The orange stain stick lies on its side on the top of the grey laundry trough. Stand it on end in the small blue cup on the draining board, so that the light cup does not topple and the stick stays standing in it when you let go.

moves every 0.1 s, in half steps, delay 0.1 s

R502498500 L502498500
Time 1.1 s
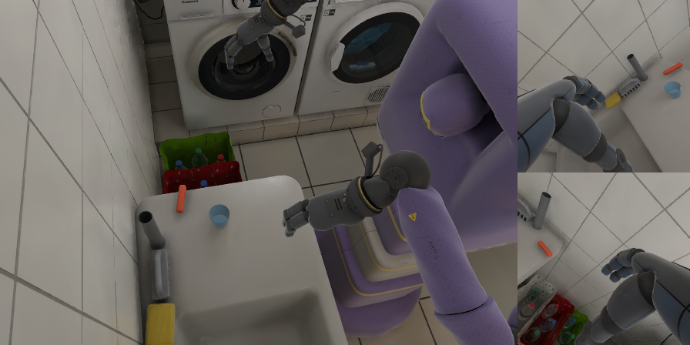C559 R501673434500600500402500479083t517489604i526592607m507592607e574651493 L533665322501600500598499522083t517511604i526408607m507408607e592641264

R502500500 L502502500
R504508500e498516496 L504510500e500526506
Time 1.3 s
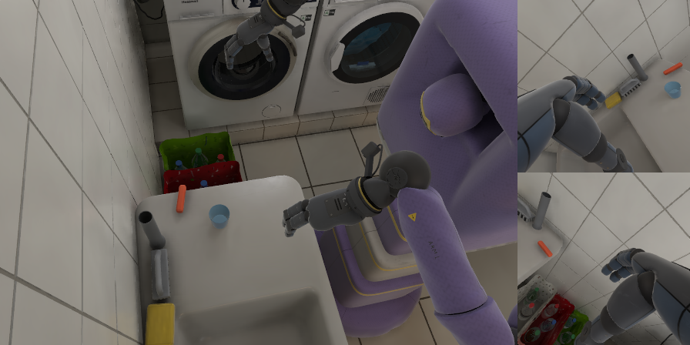C559 R501674434500600500402500479083t517489604i526592607m507592607e574651493 L533665322501600500598499522083t517511604i526408607m507408607e592641264

R504520498e498530494 L504520498e501546510
R502530498e498540494 L502530500e499556510
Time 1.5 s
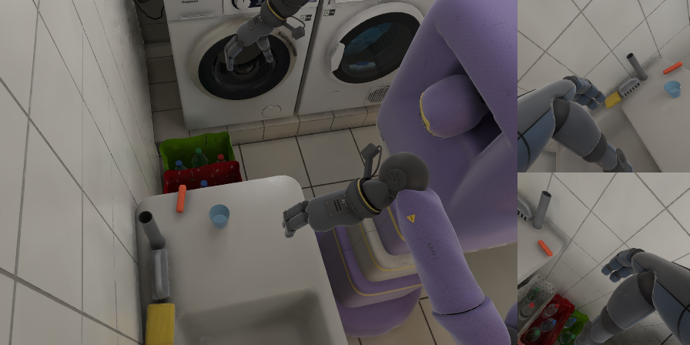C559 R501676434500600500402500479083t517489604i526592607m507592607e574652492 L533667322501600500598499522083t517511604i526408607m507408607e593643264

R502538500e498544496 L502538498e501560508
R502548500e500550496 L502550500e503566508
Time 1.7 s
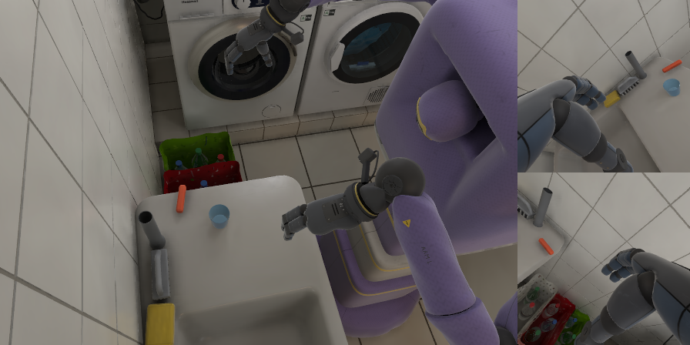C559 R501679434500600500402500479083t517489604i526592607m507592607e574657492 L533671322501600500598499522083t517511604i526408607m507408607e593649265

R502546500e500548496 L502546500e501562508
R504540500e498544498 L504540500e498554506
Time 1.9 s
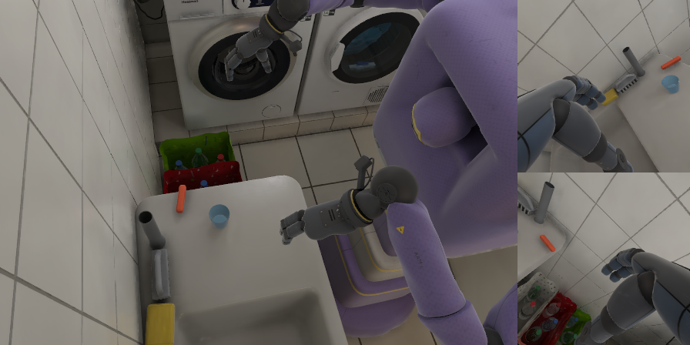C559 R501685434500600500402500479083t517489604i526592607m507592607e574662492 L533677322501600500598499522083t517511604i526408607m507408607e593656266

R504536500e496544498 L504538498e496552504
R502538500e494546496 L502538498e496554504
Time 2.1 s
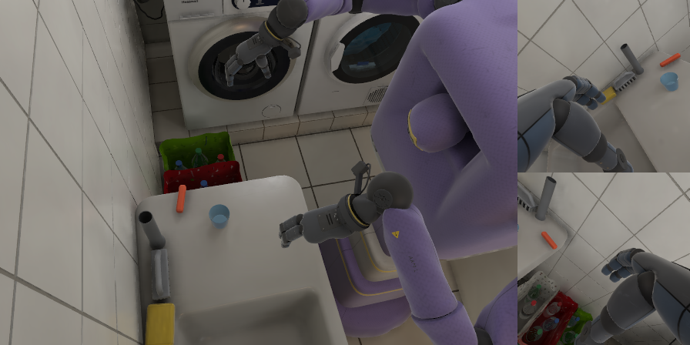C559 R501690434500600500402500479083t517489604i526592607m507592607e574667492 L533681322501600500598499522083t517511604i526408607m507408607e593662266

R502540498e494546496 L502538500e496554506
R502540498e496544498 L502540500e496554506
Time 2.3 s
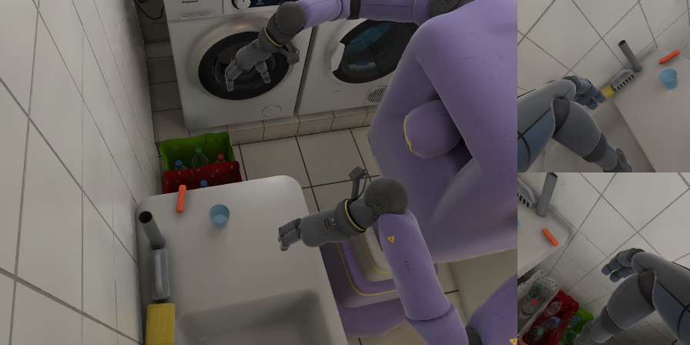C559 R501695434500600500402500479083t517489604i526592607m507592607e574672492 L533686322501600500598499522083t517511604i526408607m507408607e593668267

R502540500e496544498 L502542500e496554504
R502540500e496544498 L502540500e496554504
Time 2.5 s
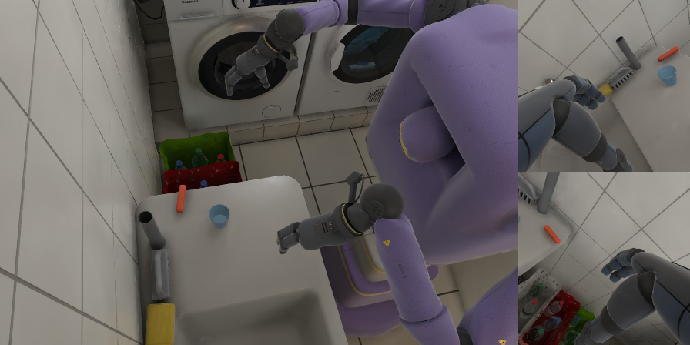C559 R501699434500600500402500479083t517489604i526592607m507592607e574677492 L533691322501600500598499522083t517511604i526408607m507408607e592674267

R502536500e494542498 L502536500e494550504
R504534500e494542498 L504536500e494550504
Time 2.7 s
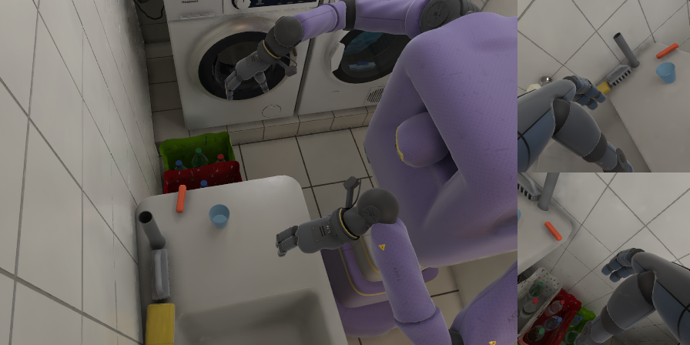C559 R501704434500600500402500479083t517489604i526592607m507592607e574681492 L533695322501600500598499522083t517511604i526408607m507408607e592680268

R504536500e494544498 L504538498e494552504
R502540500e494546498 L502540498e494556504
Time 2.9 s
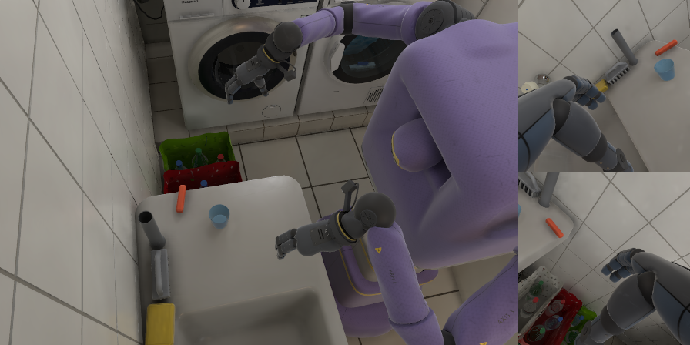C559 R501708434500600500402500479083t517489604i526592607m507592607e573686492 L533699322501600500598499522083t517511604i526408607m507408607e591686268

R502542500e494546498 L502542500e494558506
R502540500e496546498 L504540500e495558508
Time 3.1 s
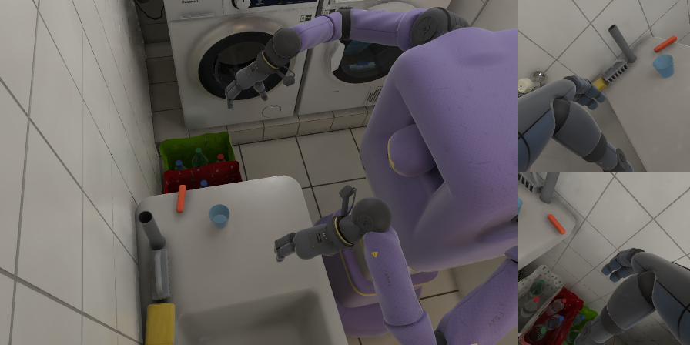C559 R501713434500600500402500479083t517489604i526592607m507592607e573691492 L533704322501600500598499522083t517511604i526408607m507408607e591692269

R504536500e494544498 L504538500e495556508
R504534500e494542500 L502536500e493556508
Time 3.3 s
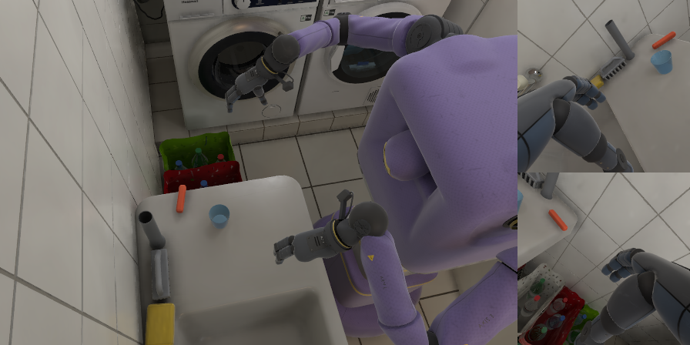C559 R501718434500600500402500479083t517489604i526592607m507592607e573696493 L533709322501600500598499522083t517511604i526408607m507408607e590699270

R502528500e492540501 L502528498e489552509
R502518500e490532499 L504518498e489544511
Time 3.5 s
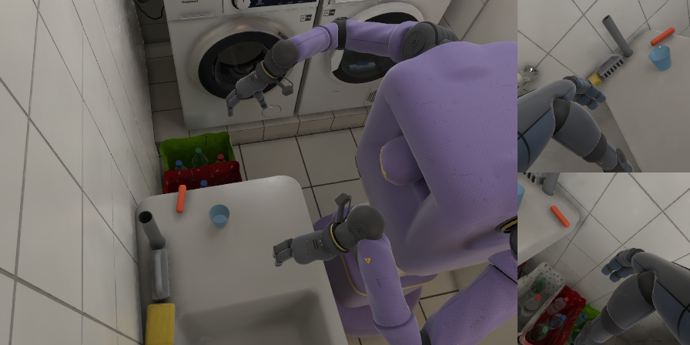C559 R501722434500600500402500479083t517489604i526592607m507592607e572701493 L533713322501600500598499522083t517511604i526408607m507408607e590705270

Re494518498 L504506500e495528512
hold
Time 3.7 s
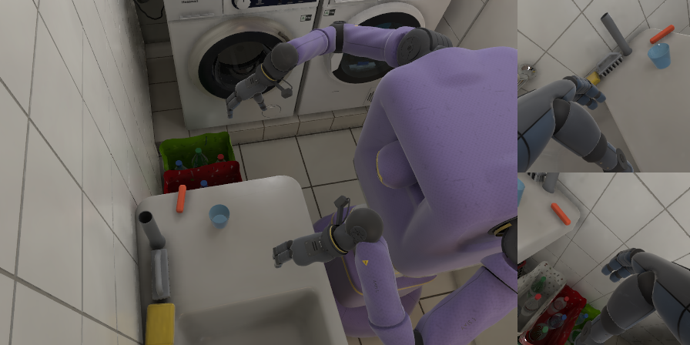C559 R501724434500600500402500479083t517489604i526592607m507592607e572704493 L533715322501600500598499522083t517511604i526408607m507408607e588710271

hold
hold
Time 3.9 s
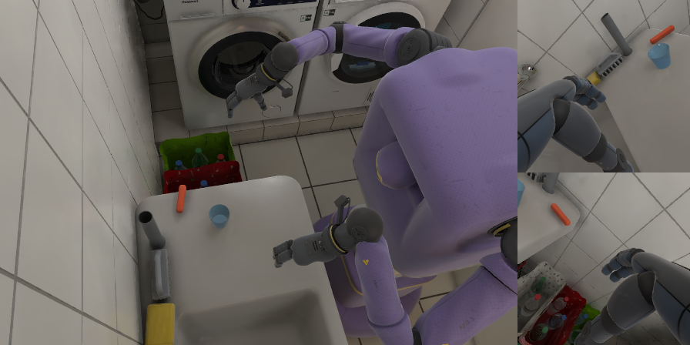C559 R501723434500600500402500479083t517489604i526592607m507592607e572705493 L533714322501600500598500522083t517511604i526408607m507408607e588711272

hold
R487506481494504500500t500502501i500498500m500498500
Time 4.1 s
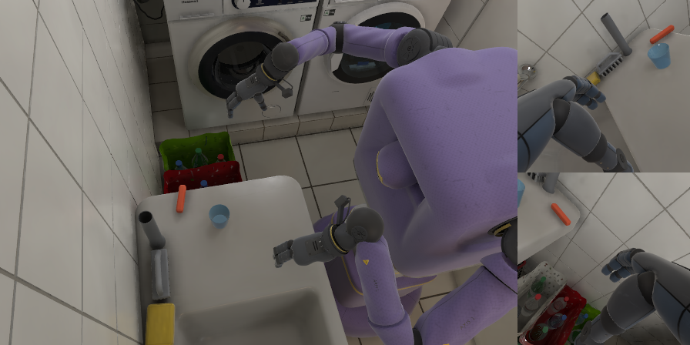C559 R501723434500600500402500479083t517489604i526592607m507592607e572705493 L533714322501600500598499522083t517511604i526408607m507408607e588711272

R469510462490506499500t500511501i500488500m500488500
R454516445486508499500
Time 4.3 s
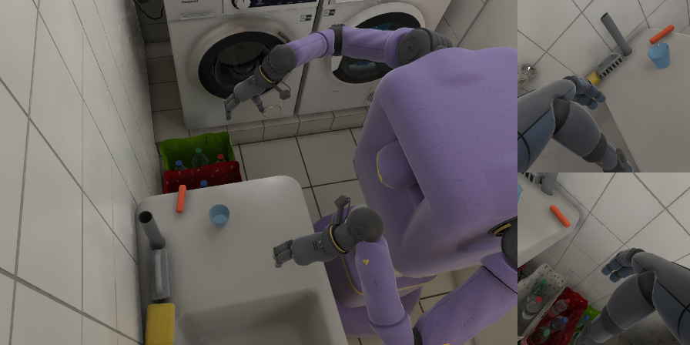C559 R499724432500600497402499481083t517490605i526591607m507591607e571706492 L533714322501600500598499522083t517511604i526408607m507408607e588711272

R446518433484510499500t500514501i500488500m500488500
R443520429486510499500t500512500i500489500m500489500
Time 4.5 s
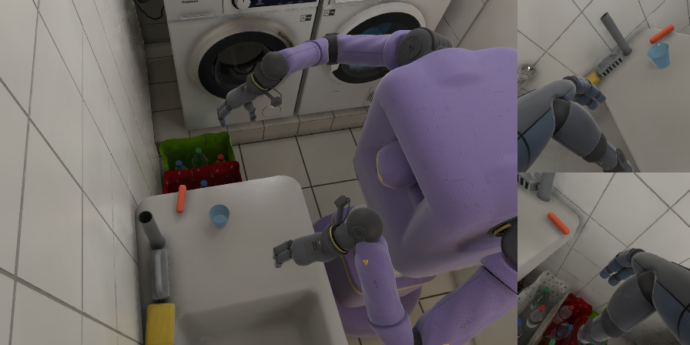C559 R493727425501600491401499484067t517499606i526582607m507582607e567709486 L533715322501600500598499522083t517511604i526408607m507408607e588711272

R443520429486508499500t500512500i500488500m500488500
R443520429484508501500t500504500i500497500m500499500
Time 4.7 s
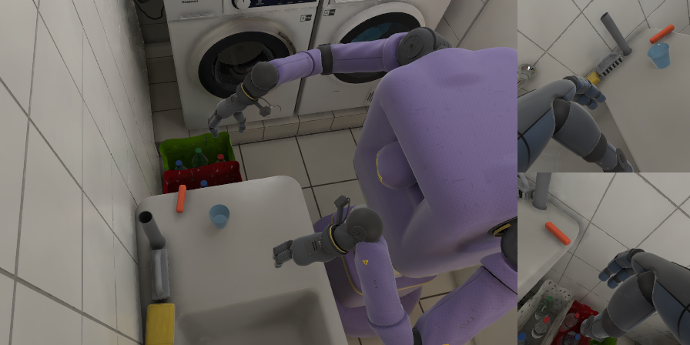C559 R486729417501599486401499488054t517506606i526575607m507575607e562713477 L533715322501600500598499522083t517511604i526408607m507408607e588711272

R441520430484510501500t501516498i500489498m500494499
R441522430486510499500t500503500i500497500m500498500
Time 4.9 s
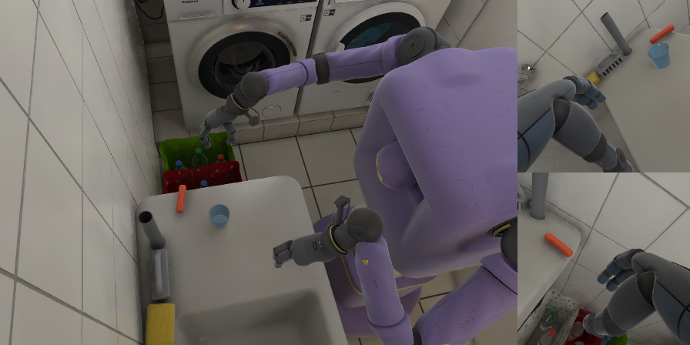C559 R480731409501598480400499491047t517510606i526572607m507572607e558714469 L533715322501600500598499522083t517511604i526408607m507408607e588711272

R443524429486510499500t501517498i500486498m500492499
R445526431484510499500t500496500i500499500m500499500
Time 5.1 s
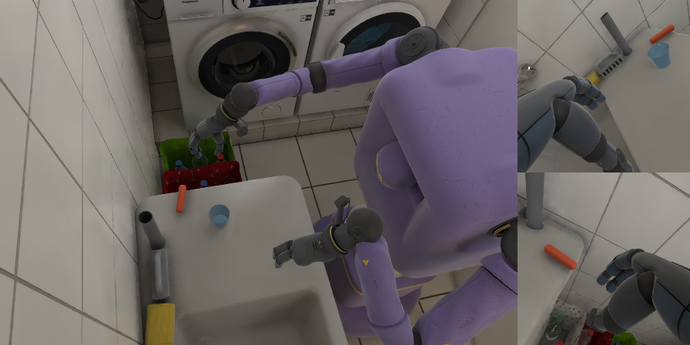C559 R473734401501597475400500495036t517516605i526568606m507568606e554715461 L533715322501600500598499522083t517511604i526408607m507408607e588711272

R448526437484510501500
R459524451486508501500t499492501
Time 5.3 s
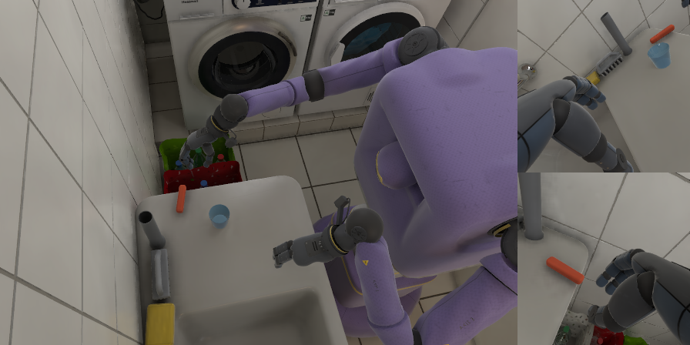C559 R467737393501595469400500498030t517519605i526565606m507565606e551715453 L533715322501600500598499522083t517511604i526408607m507408607e588711272

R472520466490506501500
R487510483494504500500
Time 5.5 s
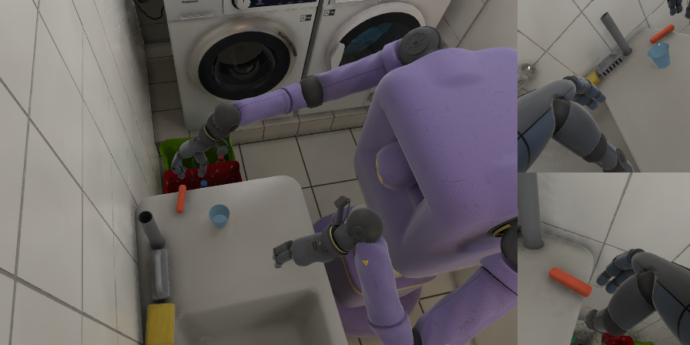C559 R462740388500593464400500501038t517514605i526567606m507567606e549714446 L533715321501600500598499522083t517511604i526408607m507408607e588711272

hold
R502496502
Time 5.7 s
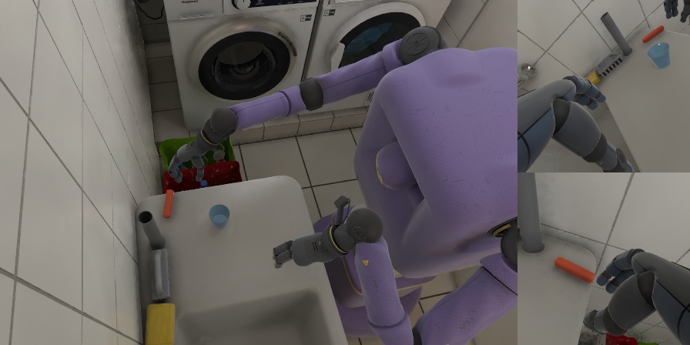C559 R461741387500593463400500502039t517513606i526567606m507567606e549714443 L533715321501600500598499522083t517511604i526408607m507408607e588711272

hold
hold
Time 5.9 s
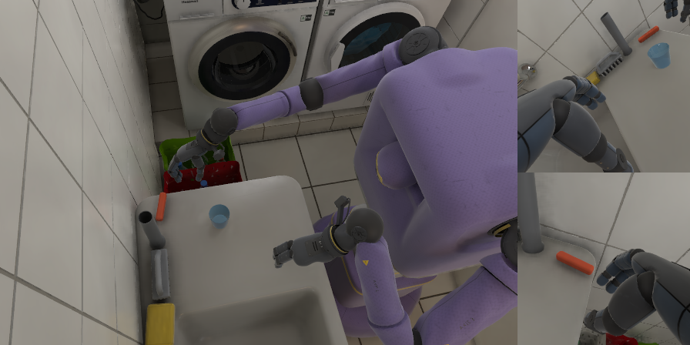C559 R461741387499593463400500502039t517513606i526567606m507567606e549714443 L533715322501600500598499522083t517511604i526408607m507408607e588711272

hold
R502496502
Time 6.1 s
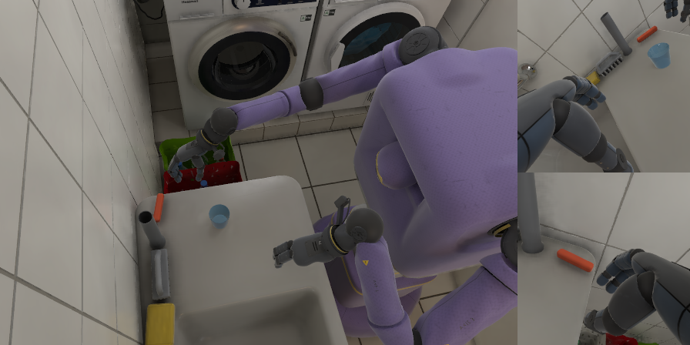C559 R461741387499593463400500502039t517513606i526567606m507567606e549714443 L533715321501600500598499522083t517511604i526408607m507408607e588711272

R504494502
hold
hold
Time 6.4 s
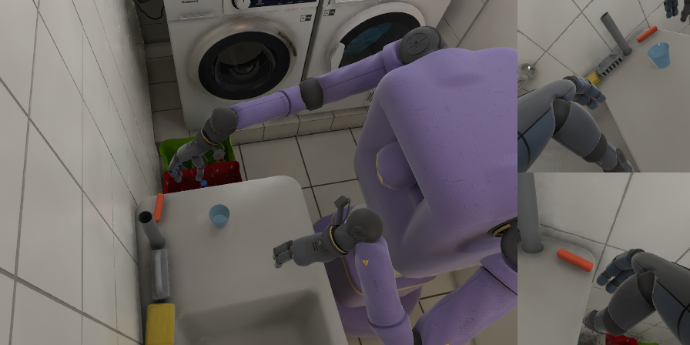C559 R461741387499593463400500502039t517513606i526567606m507567606e549714443 L533715321501600500598499522083t517511604i526408607m507408607e588711272

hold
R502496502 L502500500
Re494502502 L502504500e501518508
